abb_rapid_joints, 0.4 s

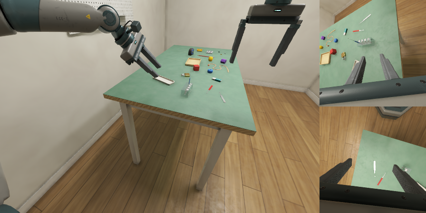R joints 129 18 -118 56 -52 101 -148, 697 -191 238, 0 0 -100, 0 100 0, 128. L joints 135 45 -126 99 -50 44 -60, 682 180 170, 40 -53 -75, -89 -1 -46, 45. Torso joints 449. Camera 139 23 389, 77 20 -60, 25 -97 0
T_ROB_R: MoveAbsJ [129.4,18.0,-117.8,55.9,-52.1,100.5,-147.8], vmax, fine, tool0;
T_ROB_R: g_MoveTo 128.0;
T_ROB_L: MoveAbsJ [135.5,45.2,-126.1,99.3,-50.2,44.3,-59.7], vmax, fine, tool0;
T_ROB_L: g_MoveTo 44.6;
Set_torso [449.2];

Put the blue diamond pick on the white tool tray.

T_ROB_R: MoveAbsJ [129.5,18.0,-117.8,55.8,-52.1,100.6,-147.8], vmax, fine, tool0;
T_ROB_L: MoveAbsJ [136.2,40.9,-130.8,107.2,-72.2,26.9,-17.7], vmax, fine, tool0;
T_ROB_L: g_MoveTo 30.6;
Set_torso [448.4];
